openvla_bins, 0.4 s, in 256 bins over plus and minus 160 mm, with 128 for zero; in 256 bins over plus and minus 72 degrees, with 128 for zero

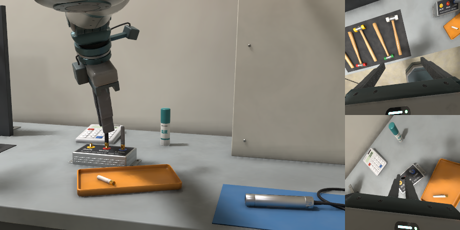R -147 19 894, 3 80 60, 43 53 -73, 17. L -502 -118 743, -2 98 19, 94 8 -32, 128. Camera 280, 2 -98 -19

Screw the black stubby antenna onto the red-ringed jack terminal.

128 128 128 128 127 128 20 128 128 128 128 128 128 255
